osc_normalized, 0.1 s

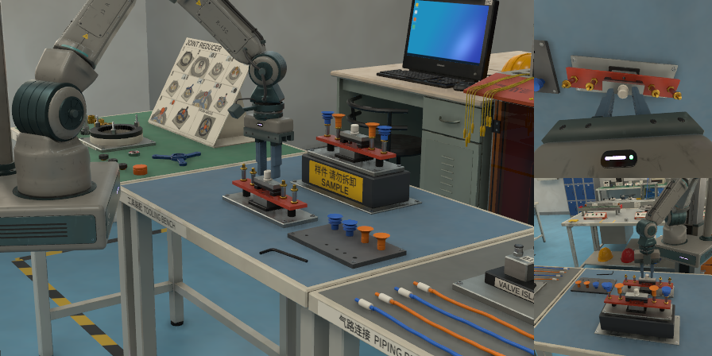R 502 124 89, 1 -1 -100, -63 78 -1, 32. Base. Camera 357 -1750 591, 7 96 -27, 100 -8 0

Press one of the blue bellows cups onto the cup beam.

[0.001, 0.001, 0.049, 0.000, 0.000, 0.000, 0.43, 0.000, 0.000, 0.000]
